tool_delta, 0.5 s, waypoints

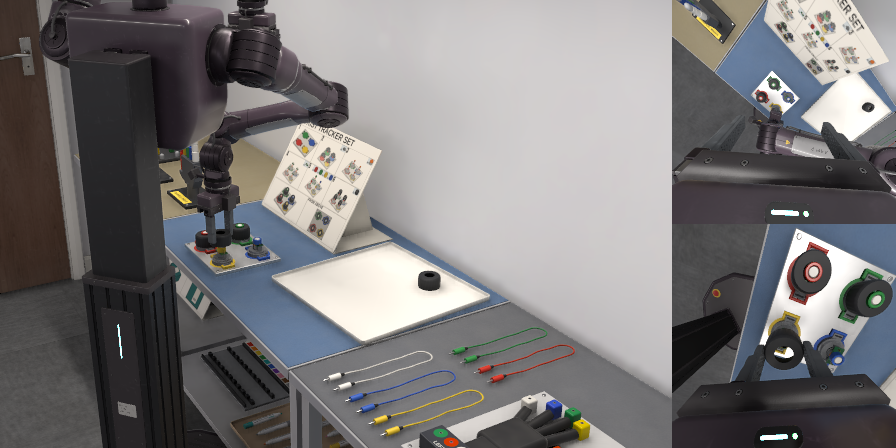R -294 882 2054, 0 100 0, 57 0 82, 53. L -207 469 2189, 0 100 0, 94 0 -34, 110. Base. Camera 971, 0 38 92, 100 0 0

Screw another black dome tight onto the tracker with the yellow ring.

R500500533500500500490 L500500500500500500500 B500500500
